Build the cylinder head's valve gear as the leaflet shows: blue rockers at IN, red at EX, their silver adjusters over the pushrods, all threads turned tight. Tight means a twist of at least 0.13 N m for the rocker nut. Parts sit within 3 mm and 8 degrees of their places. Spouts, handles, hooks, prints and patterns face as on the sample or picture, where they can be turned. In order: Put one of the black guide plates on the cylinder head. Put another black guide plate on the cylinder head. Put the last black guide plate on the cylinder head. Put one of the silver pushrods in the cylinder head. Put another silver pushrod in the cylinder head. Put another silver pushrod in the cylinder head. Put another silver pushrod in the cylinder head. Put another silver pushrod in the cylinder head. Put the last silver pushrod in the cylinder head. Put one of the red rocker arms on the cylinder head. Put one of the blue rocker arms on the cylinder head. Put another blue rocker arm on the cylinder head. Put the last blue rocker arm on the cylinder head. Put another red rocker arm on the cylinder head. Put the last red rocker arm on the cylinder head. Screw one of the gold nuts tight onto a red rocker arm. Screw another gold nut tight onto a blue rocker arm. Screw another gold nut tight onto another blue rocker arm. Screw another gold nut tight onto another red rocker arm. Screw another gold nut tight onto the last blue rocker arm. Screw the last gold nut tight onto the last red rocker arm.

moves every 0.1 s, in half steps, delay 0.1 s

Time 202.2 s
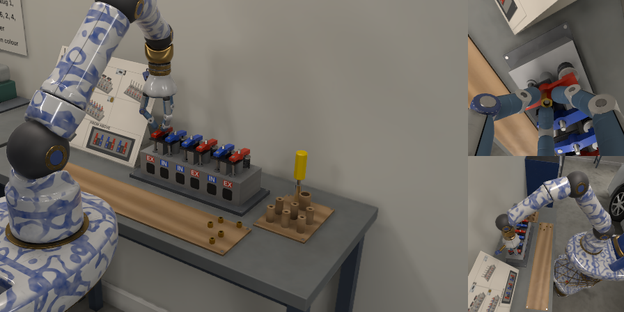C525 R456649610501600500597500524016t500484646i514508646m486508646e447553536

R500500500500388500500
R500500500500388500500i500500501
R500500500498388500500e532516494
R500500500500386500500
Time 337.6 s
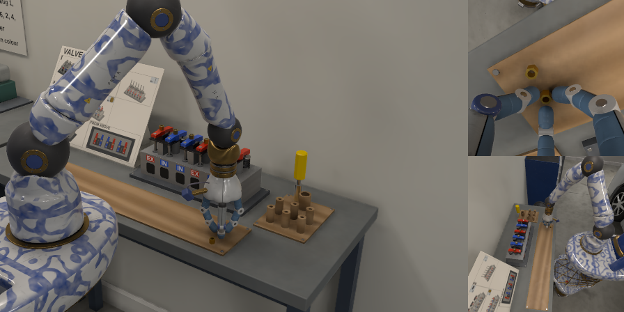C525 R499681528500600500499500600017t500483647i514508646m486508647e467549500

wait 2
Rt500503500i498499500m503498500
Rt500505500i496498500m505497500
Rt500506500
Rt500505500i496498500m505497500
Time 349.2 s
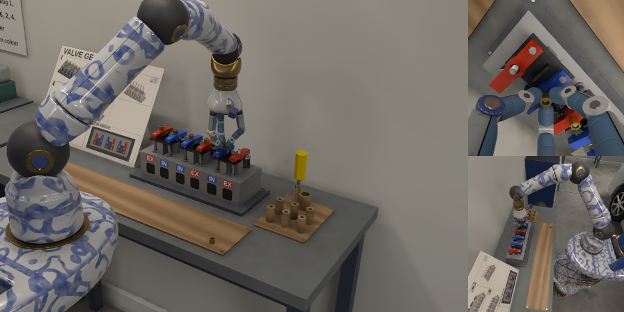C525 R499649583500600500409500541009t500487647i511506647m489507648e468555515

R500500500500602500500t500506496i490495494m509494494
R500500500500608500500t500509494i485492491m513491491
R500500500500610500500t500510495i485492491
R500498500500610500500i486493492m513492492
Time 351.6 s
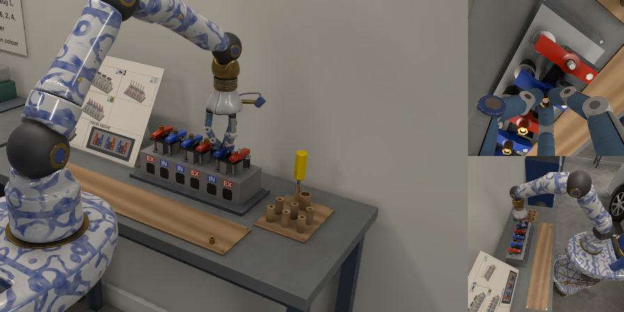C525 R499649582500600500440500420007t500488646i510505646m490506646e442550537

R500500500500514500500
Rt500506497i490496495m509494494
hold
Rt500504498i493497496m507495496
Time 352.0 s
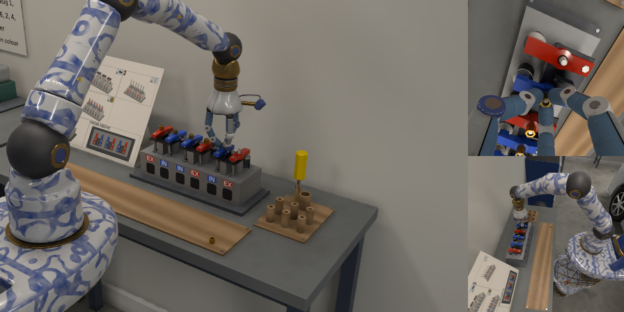C525 R500649582500600500435500424007t500488646i510506646m490506646e441550537

R500498500500496500500t500502499i497498499m503498499
R500498500500490500500t500499500i501500500m500501500
R500500500500466500500t500499500m499501500
R500500500500438500500t500498500i502501500
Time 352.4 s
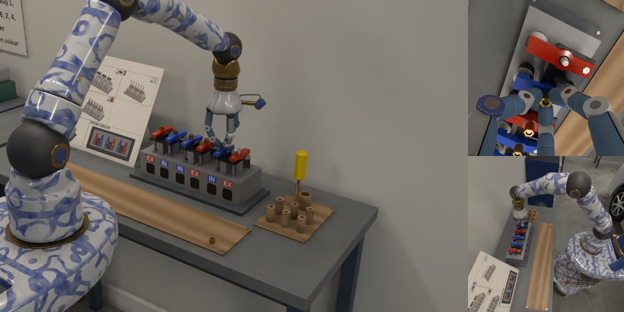C525 R499649582500600499446499416010t500486646i511507647m489506647e442550537

R500500500500414500500t500498500m498501500e519496481
R500500500500396500500t500498500i502501500m498501500
R500498500500388500500i502500499
R500498500500388500500i502500499m499501500
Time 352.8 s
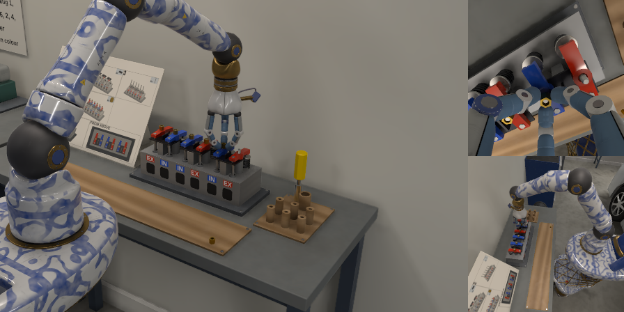C525 R499649582500600499518499402015t500484646i513507647m487507647e446550533

R500500500500388500500m499501500
R500500500500388500500i501501500
R500500500500390500500t500499500
R500500500500390500500
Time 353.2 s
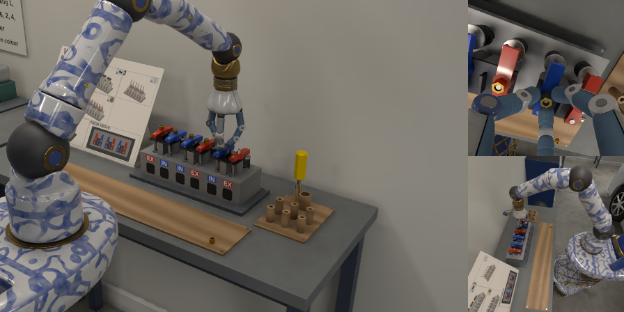C525 R499649582500600499586499450016t500484646i514508646m486508647e450549529

R500500500500388502500e526502478
R500500498500388502500
R500500498500388500500
R500498500500388500500
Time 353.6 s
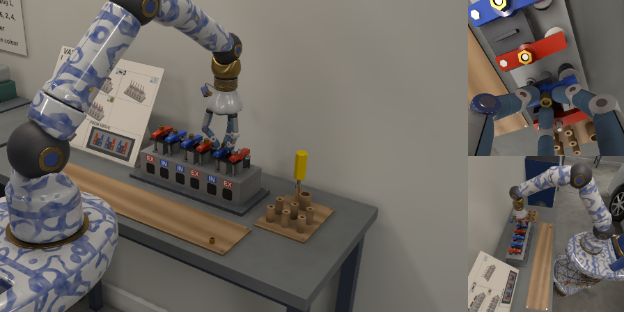C525 R499649582500600499594500533017t500483646i514508646m486508647e455549525

R500498500500388500500
R500500500500388500500
R500500500500390500500
R500500500500388502500
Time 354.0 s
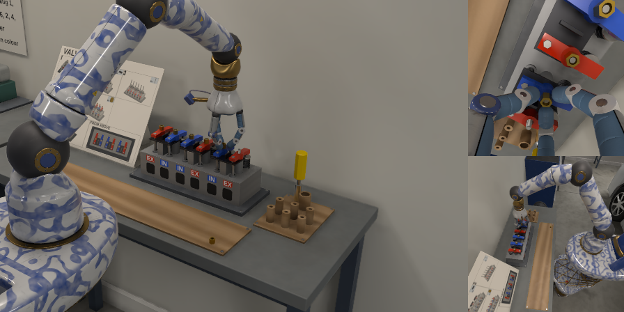C525 R499649582500600500536500593017t500483646i515508646m486508647e459550521

R500500500500388500500e527510480
R500500500500388500500
R500500500500388500500
R500500500500388500500
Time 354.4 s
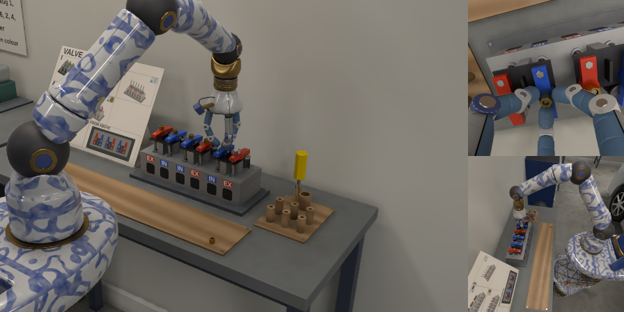C525 R499649583500600500453500588017t500483646i515508646m486508647e464553517

R500500500500388500500
R500500500500392500500
R500500500500404500500
R500500500500426500500
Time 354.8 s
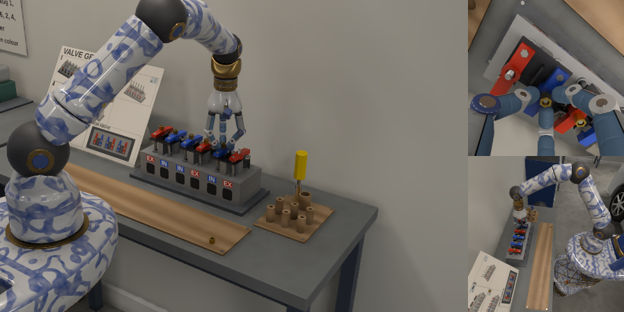C525 R499649583500600500404500527017t500483646i515508646m486508647e469555514

R500500500500458500500
hold
R500498500500498500500
hold
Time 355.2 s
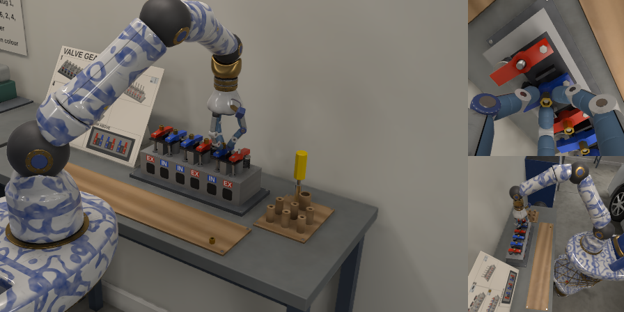C525 R499649583500600499400500508017t500483646i515508646m486508647e470556513

R500500500
Rt500502500i498499500m503498499
R500500500500502500500t500504500i496498500m505497499
R500500500500508500500m505497500
R500500500500532500500t500504500i496498500m504498500e498498502
R500500500500562500500t500504500i500500501m499500500
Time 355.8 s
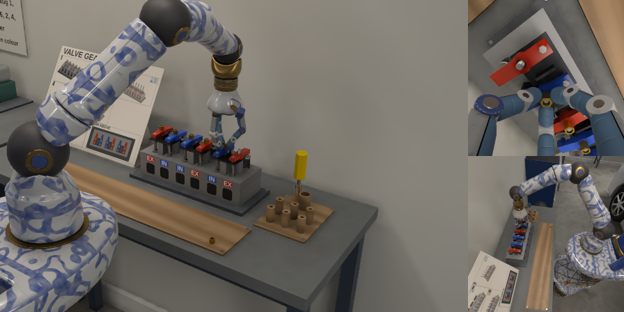C525 R499649583500600500401500514010t500487646i512507647m489506647e470556514

R500500498500588500500t500501500i499500499m502498499
R498500500500606500500t500504498i493497496m507495496
R498500500500610500500t500507496i488494493m513492493
R500500500500612500500t500510494i486493492m515491491
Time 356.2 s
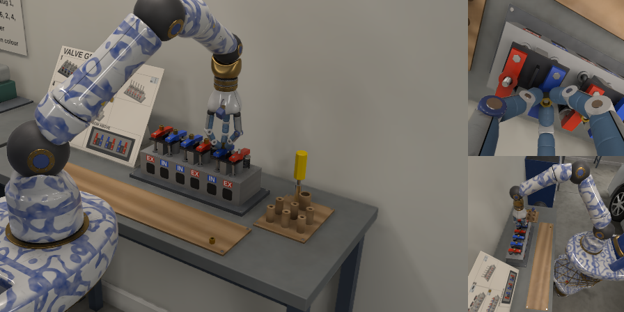C525 R499649583500600500433500575008t500487647i511506646m490506647e465553517

R500500500500614500500
R500498500500612500500m513492492
R500498500500612500500e483494513
R500498500500614500500
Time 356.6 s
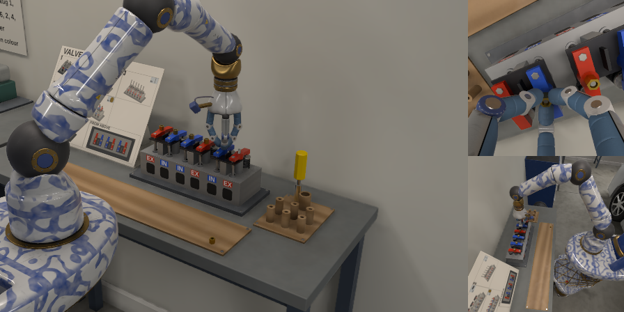C525 R499649583500600500513500599007t500488646i510505646m491506646e460551521

R498498500500614500500
R498498500500610500500
R500498500500612500500
R500498500500612500500
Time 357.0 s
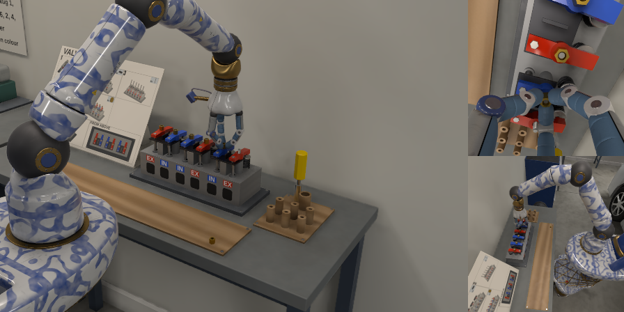C525 R499649582500600499584500554007t500488646i510506646m490506646e455550525

R498498500500612500500
R498498500500610500500
R500498500500614500500
R500498500500614500500
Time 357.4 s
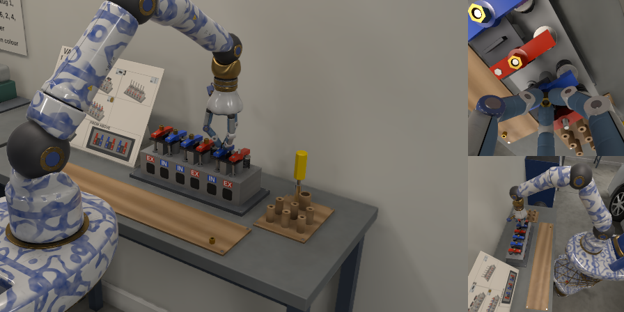C525 R499649582500600499595500470007t500488646i510506646m491506646e451549529

R500498500500612500500
R500498500500612500500
R500498500500612498500e483500513
R500498500500614498500
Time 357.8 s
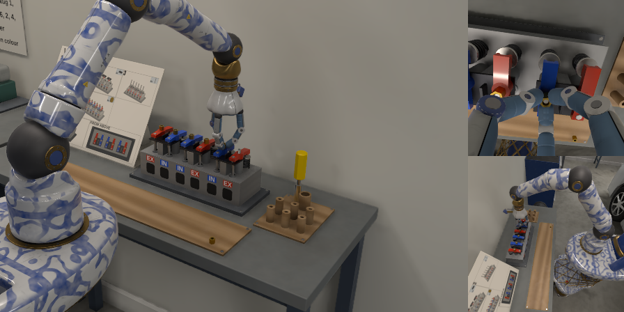C525 R499649582500600499539499408007t500488646i510506646m490506646e447550532

R500498500500612500500
R500500500500610500500
R500498500500596500500
R500498500500576500500
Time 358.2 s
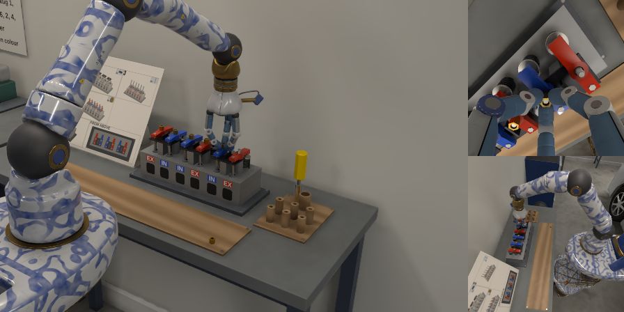C525 R499649582500600499457500410007t500488646i510506646m491506646e443550536

R500498500500542500500
R500498500
hold
hold
